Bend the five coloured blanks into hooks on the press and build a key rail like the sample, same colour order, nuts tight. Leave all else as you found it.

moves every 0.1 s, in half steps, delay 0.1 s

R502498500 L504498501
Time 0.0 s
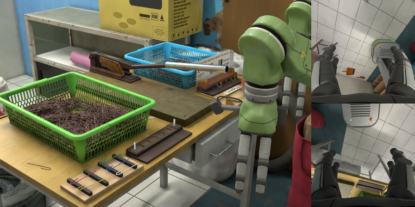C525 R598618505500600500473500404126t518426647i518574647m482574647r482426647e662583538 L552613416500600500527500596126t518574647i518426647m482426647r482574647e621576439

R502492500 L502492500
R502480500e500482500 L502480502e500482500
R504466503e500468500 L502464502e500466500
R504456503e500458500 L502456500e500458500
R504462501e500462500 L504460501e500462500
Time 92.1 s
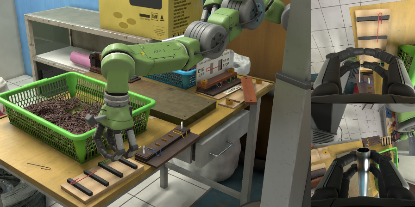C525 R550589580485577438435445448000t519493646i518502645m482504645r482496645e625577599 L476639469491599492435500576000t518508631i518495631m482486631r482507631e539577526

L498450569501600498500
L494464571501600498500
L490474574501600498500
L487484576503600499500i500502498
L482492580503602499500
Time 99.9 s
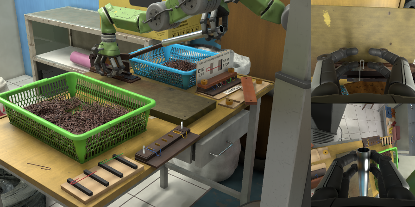C525 R550590580484577438435445448000t519493647i518503645m482505646r482496646e625578599 L451647637495600493421501561024t518520631i518481631m482480631r482520631e510574589

R501498498t500498499i500502499m500502499r500498499 L490466447503480499500
R503510495504498500500t500498499i500503499m500502499r500498499 L515446448504462500500t500503500
R506522494510498499500 L544428459505448499500t500500499m500499500r500501500
R513538494515496498500t500502498r500501499 L558418465507440497500
R516550493518496497500t500505498r500503498 L562418467505438496500
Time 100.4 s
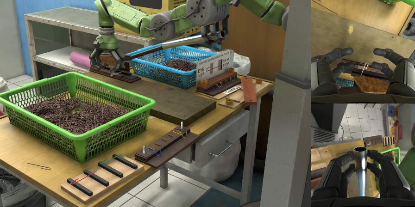C525 R551593579485579441435447445004t519486648i518506645m482508646r482490647e626579598 L454634626497600497407499535042t518529631i518471631m482471631r482529631e514580580

R514558492520496498500t500506498r500504498 L565426469503438495500
R514560492522496499500t499504498i500502501m500501500r500502499 L571436475500438496500
R513560494522496499500t499507497i500495499m500494498r500508497 L580454483497440493500
R512556496522496499500t500511495i500489495m500488494r500513494 L588470490494440491500
R509546496517496499500t500512495i500487494m500486494r500515493 L595482494490438489500
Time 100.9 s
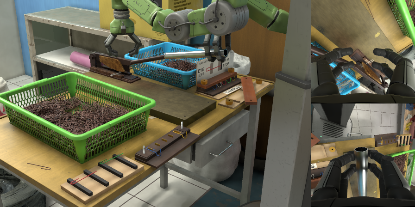C525 R554609577489589455437459434000t518489646i518505645m482506645r482493646e631584595 L472619619501600498402501482042t518529631i518471631m482471631r482529631e525578571

R507536497513498498500t500510496i500491495m500489495r500513494 L596486495489438491500
R505524499510500499500t500507497i500493497m500491496r500511495 L598486496489440491500
R507522497507500500500t500499501i500507503m500505502r500496501 L598488496490440489500
R505524491 L600502490492444490500
R502526489t500499501 L599522480494450491500
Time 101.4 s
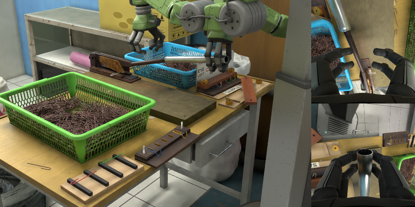C525 R555618577490593464438466430000t519491646i518506645m482507645r482493646e633587594 L496615618510599494425504434042t518529631i518471631m482471631r482529631e538569565

R499532486r500498501 L586550470494468494500
R497536482e503508499 L571572464e543548451
R496534484e501508498 L560580464e524536472
R497526489500500500500 L550570467
R499512495500500500500 L537550473502500501500
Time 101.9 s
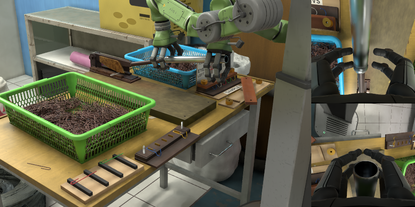C525 R554626573490593464438466429003t519490647i518509647m482510646r482490647e634590594 L515630611515599492439503421042t518529631i518471631m482471631r482529631e550575554

R502504497 L526534481
L513516489
hold
hold
L502498501
R501502498e504488500 L502500501t500497500i500503500m500503500r500497500
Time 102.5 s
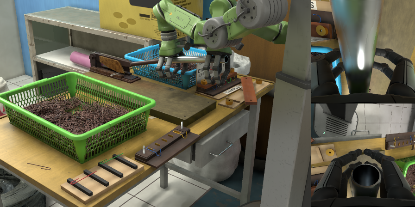C525 R554627573490593464438466429003t519490647i518509647m482510646r482490647e634591594 L519636607514599493439503421042t518529631i518471631m482471631r482529631e554578548

R501508498e505494499 L503508499t500491500i500509500m500508500r500491500e500494500
R502516497502500501500 L503516499502500501500t500488500i500512500m500512500r500488500
R504524498 L503522499i500512500m500512500r500488500
R505528496502500501500 L502520501t500494500i500511500m500511500r500489500
R503532495502500501500 L501522498501500503500t500495500i500506500m500505500r500495500
